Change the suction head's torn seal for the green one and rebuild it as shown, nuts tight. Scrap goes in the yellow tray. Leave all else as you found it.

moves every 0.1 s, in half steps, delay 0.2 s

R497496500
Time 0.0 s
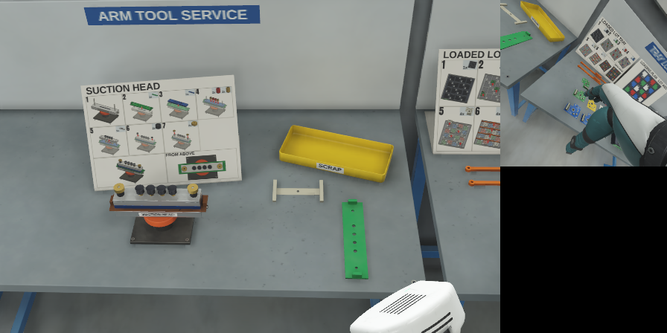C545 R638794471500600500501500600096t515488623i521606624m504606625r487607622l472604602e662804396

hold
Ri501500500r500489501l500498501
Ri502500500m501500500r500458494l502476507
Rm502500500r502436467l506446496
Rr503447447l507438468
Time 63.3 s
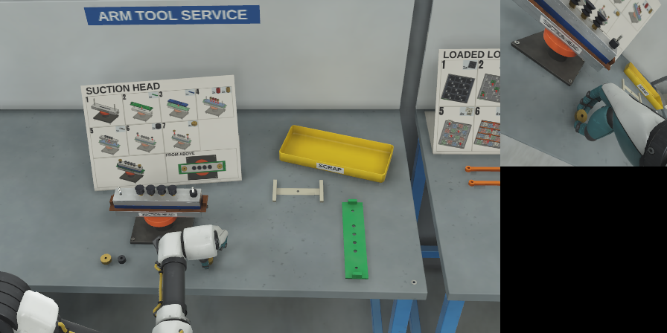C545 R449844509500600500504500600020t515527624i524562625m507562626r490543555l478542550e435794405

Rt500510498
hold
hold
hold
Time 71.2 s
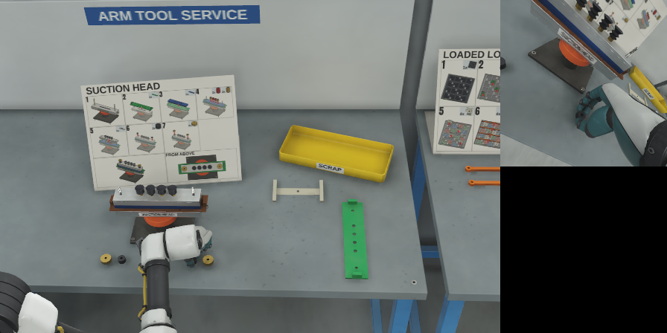C545 R439845509500600500504500600013t515533624i524560625m506561624r490543556l478541551e429800406

R497498499t500504499i499498500m500498500
R497500499t500501500i500499500m500499500
Rt500498500i500502500m500502500
R498498501t500496500i500504500m500504500
Rt500489500i500512500m500512500r500499502l500499501
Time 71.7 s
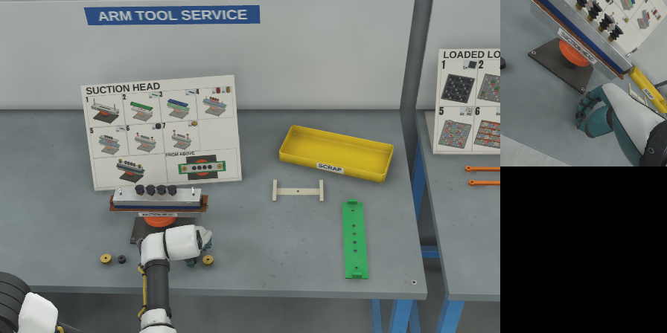C545 R439845509500600500504500600015t515532624i524561625m506562625r490543556l478541551e428801406

R497494499t500476500i500523500m500523500r500496504l501497503
R497484499t500480500m500519500r500499505l500498505
R497468499r500499503
R492438503m501503500r500501505l500500502
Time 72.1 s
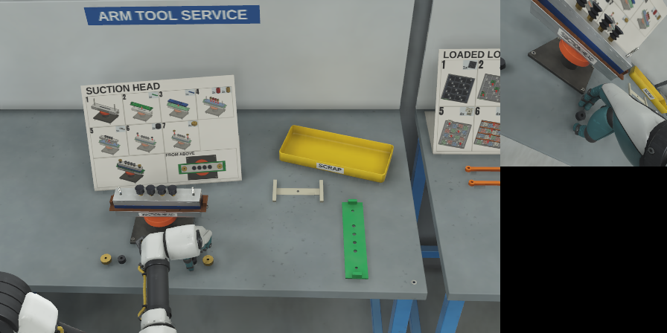C545 R439844509500600500504500600054t515513624i524581626m506582625r490540559l479539554e429800406

R484410508l500501503
R469396518
R459394528r500500502
R449398542l501500501
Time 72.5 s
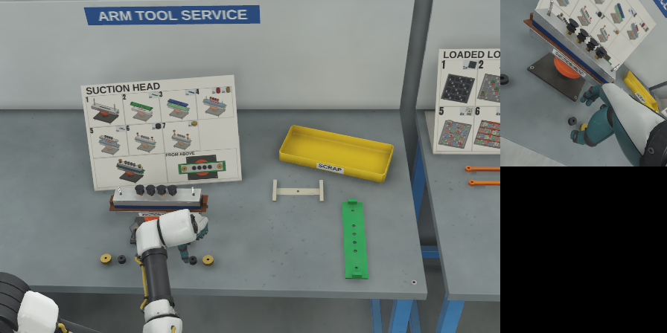C545 R435828511500600500504500600061t515509624i524585625m507585625r490541564l478540558e434795408

R445408554r500499501l501500501
R443424570r500499501
R444442581l500499501
R451474588
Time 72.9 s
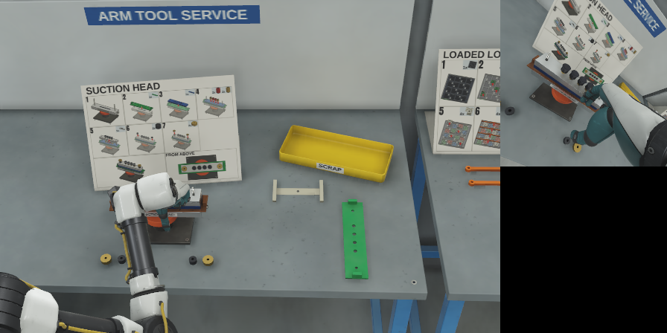C545 R425808522500600500505500600062t515509624i524585625m507585625r490541565l479540559e421801430

R463506585
R480532559
R493542529
R500528507
